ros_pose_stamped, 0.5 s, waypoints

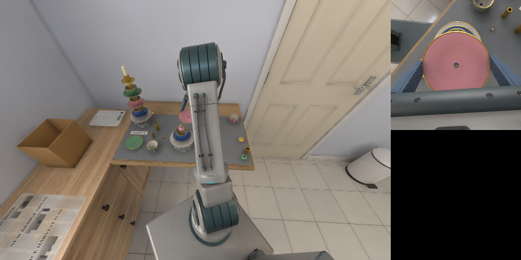R 499 -155 1045, -9 48 -87, 98 19 0, 103. Base. Head -31 48. Camera -8 109 1553, 58 -35 -74, -52 -86 0
pose: {position: {x: 0.4993, y: -0.1555, z: 1.0452}, orientation: {x: -0.614, y: -0.748, z: -0.161, w: 0.195}}
gripper: {position: 0.1034}
base: {forward: 0.0000, left: 0.0000, turn_left: 0.000}
head: {pan: -0.541, tilt: 0.831}

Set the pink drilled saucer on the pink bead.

pose: {position: {x: 0.4918, y: -0.1020, z: 1.0372}, orientation: {x: -0.616, y: -0.745, z: -0.165, w: 0.195}}
gripper: {position: 0.0956}
base: {forward: 0.0003, left: 0.0000, turn_left: 0.001}
head: {pan: -0.539, tilt: 0.831}
